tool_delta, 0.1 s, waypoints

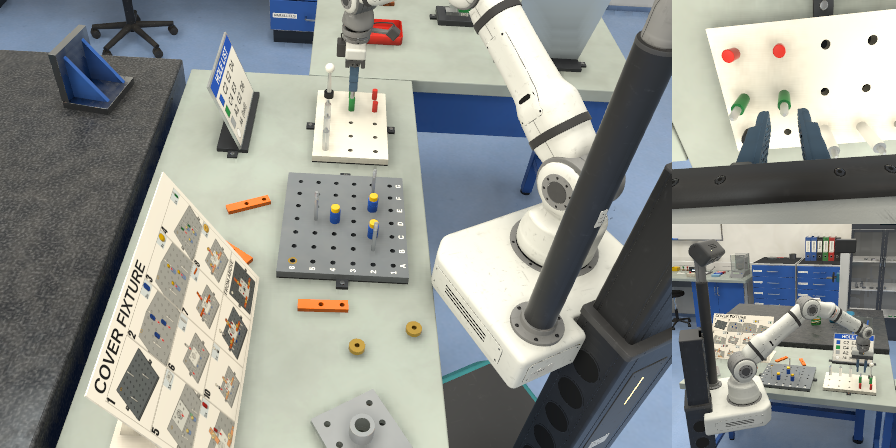R 81 865 1381, 0 100 0, -3 0 -100, 26. Base. Camera 1816, 3 70 71, 100 -4 0

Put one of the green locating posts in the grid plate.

R500500503500499500500 B501500500
